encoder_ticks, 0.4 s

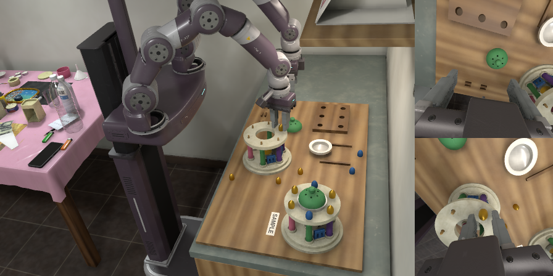R joints -27 31 24 87 0 38 -46, 442 2 150, -1 0 -100, 95 -31 -1, 30. L joints 4 21 29 95 0 36 0, 447 219 170, 0 0 -100, 6 -100 0, 94. Torso joints 806. Base. Camera 673 -1109 944, -34 74 -58, 94 31 -14
1745,2404,2322,3034,2048,2484,1529,30,2097,2283,2377,3124,2046,2455,2044,94,806,0,0,2048

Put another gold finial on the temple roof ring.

1810,2412,2291,2998,2049,2544,1530,30,2096,2286,2376,3121,2045,2457,2044,94,805,0,0,2048
